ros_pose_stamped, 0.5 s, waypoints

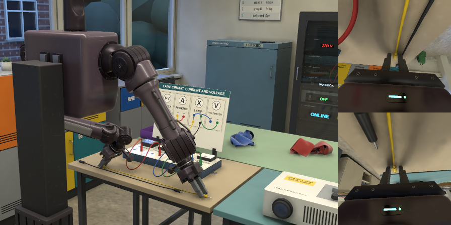R 404 -321 866, 1 -62 -79, 100 1 0, 23. L 409 218 866, -1 63 -78, -100 -1 0, 19. Base. Camera -906 -1023 1546, 81 54 -23, 56 -83 2
right_pose: {position: {x: 0.4044, y: -0.3206, z: 0.8658}, orientation: {x: 0.664, y: 0.672, z: -0.230, w: 0.234}}
right_gripper: {position: 0.0227}
left_pose: {position: {x: 0.4085, y: 0.2178, z: 0.8661}, orientation: {x: -0.671, y: 0.663, z: 0.235, w: 0.234}}
left_gripper: {position: 0.0187}
base: {forward: 0.0000, left: 0.0000, turn_left: 0.000}

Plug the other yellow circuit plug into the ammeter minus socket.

right_pose: {position: {x: 0.4044, y: -0.3216, z: 0.8660}, orientation: {x: 0.665, y: 0.672, z: -0.229, w: 0.234}}
right_gripper: {position: 0.0000}
left_pose: {position: {x: 0.4089, y: 0.2181, z: 0.8655}, orientation: {x: -0.671, y: 0.663, z: 0.235, w: 0.233}}
left_gripper: {position: 0.0000}
base: {forward: 0.0001, left: 0.0000, turn_left: 0.000}
